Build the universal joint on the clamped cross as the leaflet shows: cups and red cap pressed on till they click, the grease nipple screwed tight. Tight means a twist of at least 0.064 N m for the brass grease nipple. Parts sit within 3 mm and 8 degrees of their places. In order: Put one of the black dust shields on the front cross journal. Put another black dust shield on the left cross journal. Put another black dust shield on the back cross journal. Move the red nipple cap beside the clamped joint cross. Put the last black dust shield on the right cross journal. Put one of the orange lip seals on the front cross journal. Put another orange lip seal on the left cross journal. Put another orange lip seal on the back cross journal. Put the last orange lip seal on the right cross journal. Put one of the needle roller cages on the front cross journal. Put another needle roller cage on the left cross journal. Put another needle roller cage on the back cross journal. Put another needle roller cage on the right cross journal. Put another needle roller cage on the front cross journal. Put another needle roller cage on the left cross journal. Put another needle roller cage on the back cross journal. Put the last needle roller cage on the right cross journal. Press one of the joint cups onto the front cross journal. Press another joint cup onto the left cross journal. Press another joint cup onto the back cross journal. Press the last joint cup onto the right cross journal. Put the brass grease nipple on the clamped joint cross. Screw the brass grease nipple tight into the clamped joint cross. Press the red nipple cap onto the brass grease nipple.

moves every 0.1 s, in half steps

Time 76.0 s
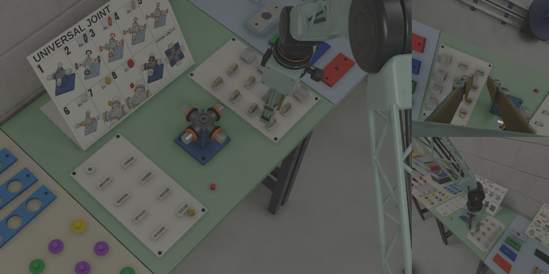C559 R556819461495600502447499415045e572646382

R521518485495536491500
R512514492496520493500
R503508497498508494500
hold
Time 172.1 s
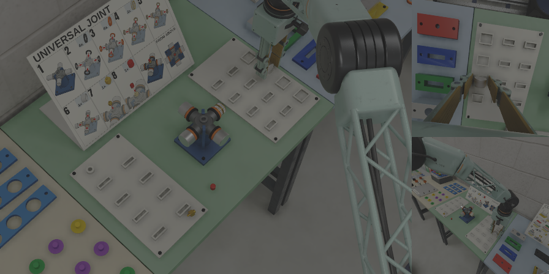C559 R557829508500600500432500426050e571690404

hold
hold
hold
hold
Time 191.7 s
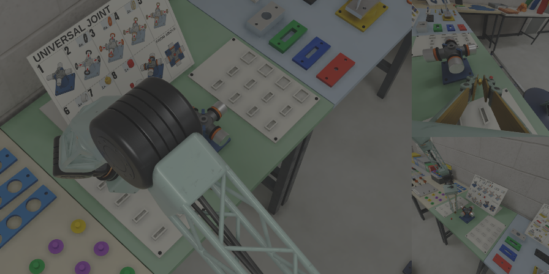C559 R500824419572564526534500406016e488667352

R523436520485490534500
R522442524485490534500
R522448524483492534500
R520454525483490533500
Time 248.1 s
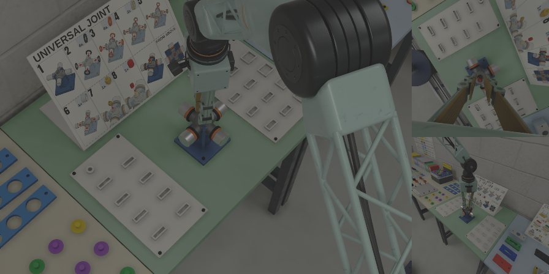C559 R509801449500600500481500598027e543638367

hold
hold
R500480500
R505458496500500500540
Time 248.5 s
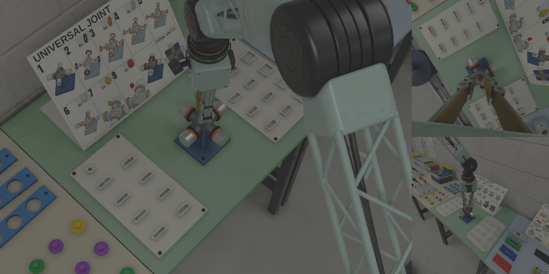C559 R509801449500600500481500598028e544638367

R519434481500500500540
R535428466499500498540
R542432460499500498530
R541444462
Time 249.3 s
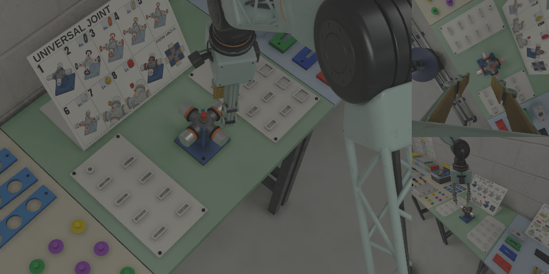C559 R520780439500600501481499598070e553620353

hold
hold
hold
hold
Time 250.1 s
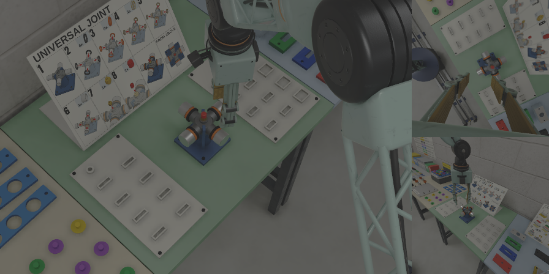C559 R520780439500600500481500598070e552621353

hold
hold
hold
hold
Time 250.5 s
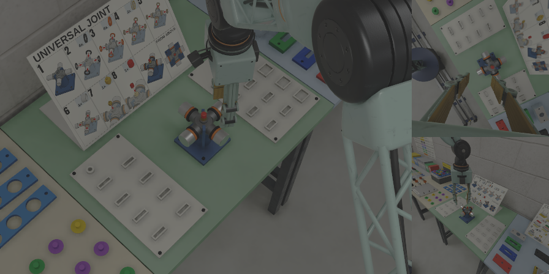C559 R520780439500600500481500598070e552621353

done
